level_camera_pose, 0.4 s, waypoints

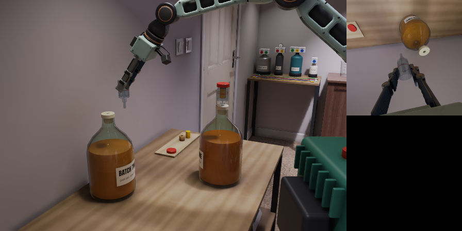R -168 212 1071, -55 82 18, -30 1 -95, 37. Base. Camera 579, 0 29 96, 100 1 0
R458553518445582518470501405037 B500500500

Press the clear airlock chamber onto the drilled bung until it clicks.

R448547500444582512480501402026
